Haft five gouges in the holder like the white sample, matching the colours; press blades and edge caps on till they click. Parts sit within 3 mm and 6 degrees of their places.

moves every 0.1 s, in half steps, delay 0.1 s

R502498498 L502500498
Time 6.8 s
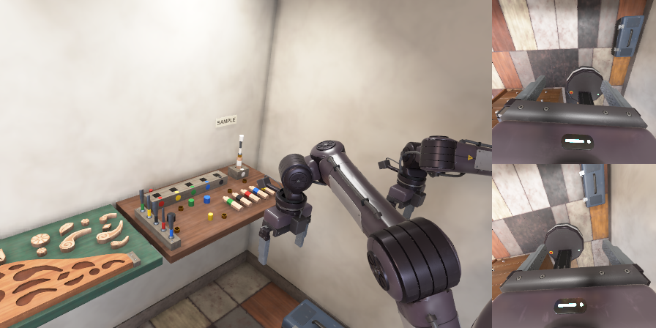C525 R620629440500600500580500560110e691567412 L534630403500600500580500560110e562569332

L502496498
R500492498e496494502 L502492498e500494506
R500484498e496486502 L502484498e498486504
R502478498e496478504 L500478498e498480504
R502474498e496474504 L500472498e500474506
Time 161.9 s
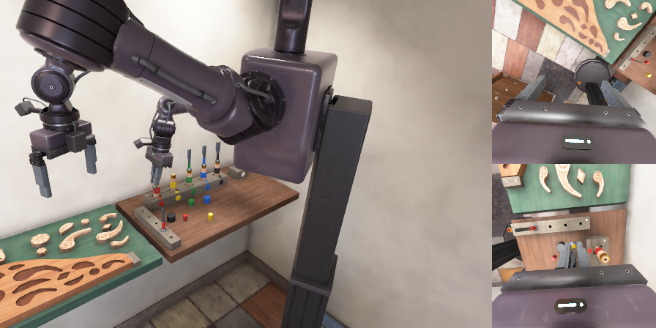C525 R429653516485598485431500572010e508575555 L413594405500600500536500593110e455507346

R528476597
R528486595
R527494591
R522500570
R514504545
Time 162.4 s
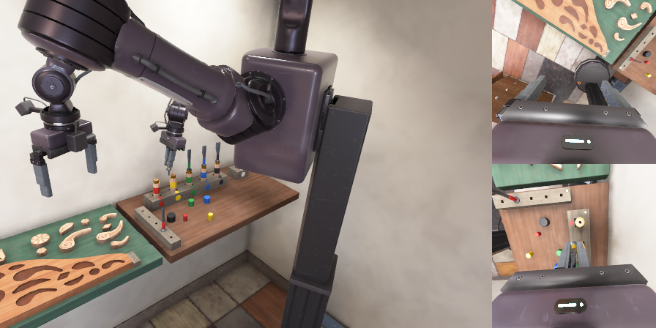C525 R436648543485598485430500572010e519569563 L413594405500600500536500593110e455507346

R508502521
hold
hold
hold
hold
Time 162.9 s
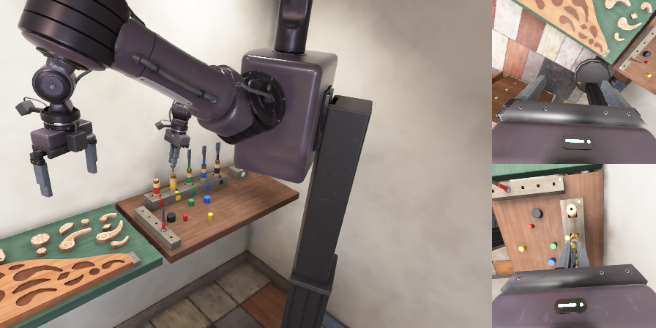C525 R438649549485598485430500572010e521568564 L413594405500600500536500593110e455507346

hold
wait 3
R500498496
hold
hold
hold
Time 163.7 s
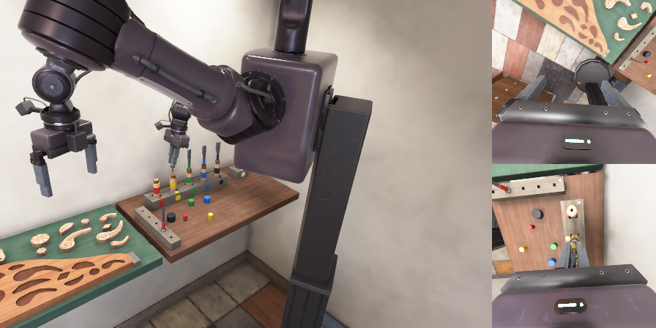C525 R438649549485598485430500572010e521568564 L413594405500600500536500593110e455507346

R504504500
R506508500
R504514498
R502520498
R502526498
R502528500
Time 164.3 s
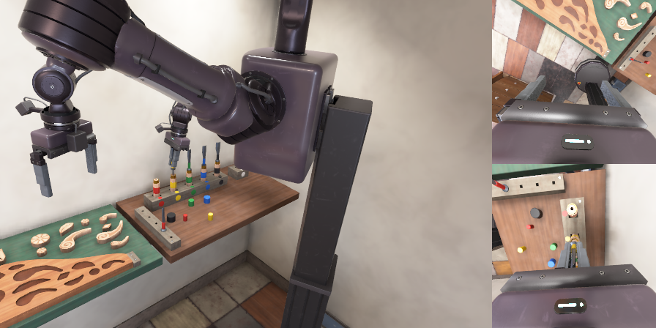C525 R438652549485598485431500572010e521569563 L413594405500600500536500593110e455507346

R502530500
R502528498
R502526498
R502530498
R504530498
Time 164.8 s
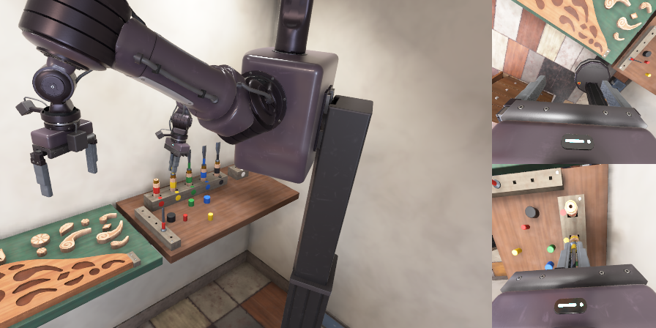C525 R438658549485598485431500572011e520571562 L413594405500600500536500593110e455506346

R504528498
hold
hold
R506512499
R506502499502500498520
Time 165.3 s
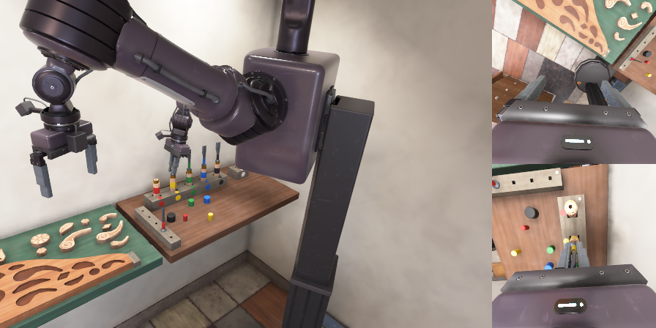C525 R438659549485598485431500572010e519572562 L413594404500600500536500593110e455506347

R504500498
hold
hold
hold
hold
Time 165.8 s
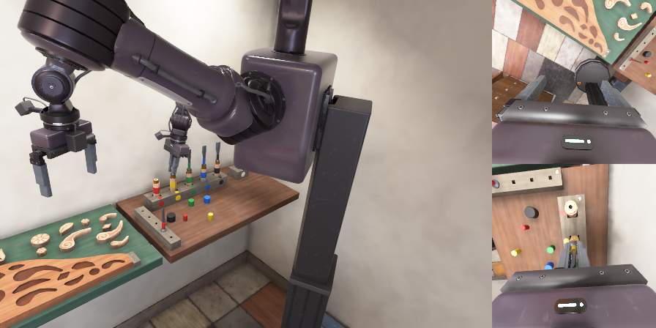C525 R438659549485598486431500572017e520572562 L413594405500600500536500593110e455507346

hold
hold
R502496500
R502484498
R500470496
R487468485e480486498
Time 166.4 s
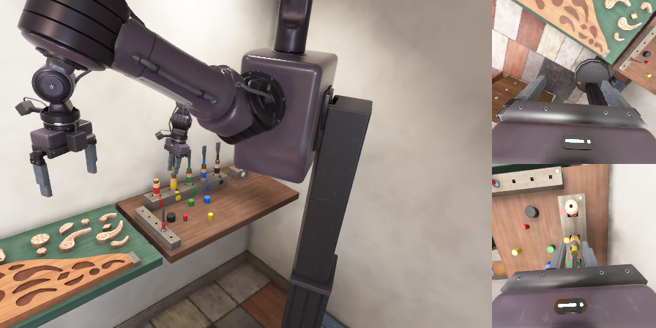C525 R438658549486598486431500572030e520571562 L413594405500600500536500593110e455507346

R470476469
R458488446
R458498426500498500503
R477510414
R503520410
